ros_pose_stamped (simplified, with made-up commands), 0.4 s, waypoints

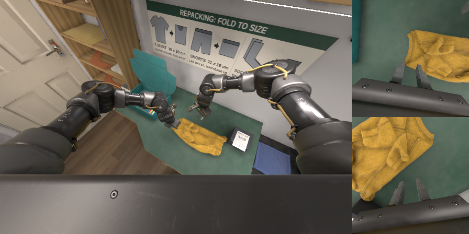R 556 -164 96, 7 -4 -100, 84 54 4, 30. L 497 10 77, 22 -20 -96, -59 -81 3, 30. Base. Head 0 57. Camera 120 0 765, 54 0 -84, 0 -100 0
right_pose: {position: {x: 0.5556, y: -0.1637, z: 0.0964}, orientation: {x: 0.479, y: 0.877, z: 0.001, w: 0.039}}
right_gripper: {position: 0.0297}
left_pose: {position: {x: 0.4970, y: 0.0104, z: 0.0771}, orientation: {x: 0.941, y: -0.305, z: 0.135, w: 0.062}}
left_gripper: {position: 0.0296}
base: {forward: 0.0000, left: 0.0000, turn_left: 0.000}
head: {pan: 0.000, tilt: 1.002}

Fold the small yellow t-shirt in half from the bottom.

right_pose: {position: {x: 0.5729, y: -0.0523, z: 0.0547}, orientation: {x: 0.312, y: 0.950, z: -0.025, w: -0.008}}
left_pose: {position: {x: 0.4987, y: -0.0057, z: 0.0548}, orientation: {x: 0.945, y: -0.305, z: 0.106, w: 0.055}}
